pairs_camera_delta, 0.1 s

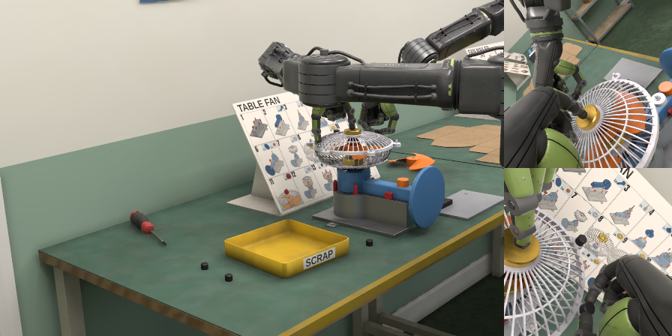R 306 -77 1756, 5 97 25, -74 -13 66, 3, tips 18 32 106, 19 57 108, 7 44 69, -10 40 61, -21 39 55. L 191 -85 1653, 21 92 34, -86 33 -39, 54, tips 15 1 125, 15 -94 125, 7 -44 74, -10 -40 66, -22 -39 59. Base. Camera 557, -5 -97 -25

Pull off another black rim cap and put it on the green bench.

R: position x=-2 y=-2 z=+0 rotation rx=+0.0 ry=+0.1 rz=-0.1 grip=-3 thumb thumb_x=+2 thumb_y=+13 thumb_z=-7 index index_x=+2 index_y=-17 index_z=-11 middle middle_x=+0 middle_y=+0 middle_z=-3 ring ring_x=+0 ring_y=+0 ring_z=-3 little little_x=+0 little_y=+0 little_z=-2 | L: position x=-2 y=+13 z=+2 rotation rx=-1.6 ry=-0.4 rz=+2.0 grip=-15 thumb thumb_x=+0 thumb_y=+0 thumb_z=+0 index index_x=+2 index_y=+16 index_z=+1 middle middle_x=+0 middle_y=+0 middle_z=+0 ring ring_x=+0 ring_y=+0 ring_z=+0 little little_x=+0 little_y=+0 little_z=+0 | base forward=+0 left=+0 turn_left=+0.0
